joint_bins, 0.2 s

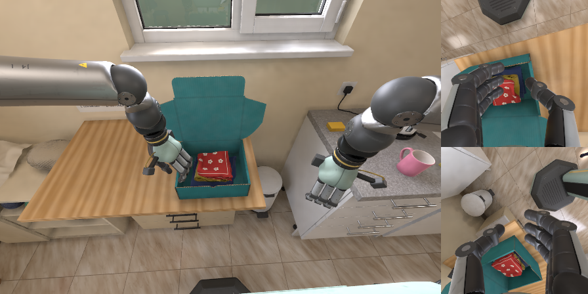R joints 128 66 -123 138 -80 10 9, 366 -304 241, 1 0 -100, -87 49 -1, 31, tips 0 -25 145, 23 24 147, 0 24 146, -23 24 147. L joints 113 34 -115 114 -65 16 60, 470 118 225, -4 -13 -99, 34 93 -14, 34, tips 0 27 145, 23 -25 146, 0 -25 147, -23 -25 147. Torso joints 829. Base. Camera 132 -6 714, 66 -4 -75, -6 -100 0

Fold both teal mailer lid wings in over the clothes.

129 129 128 129 128 128 129 64 128 128 128 128 128 128 128 128 128 128 128 128 128 128 128 129 128 128 129 69 128 128 128 128 128 128 128 128 128 128 128 128 128 128 128 128
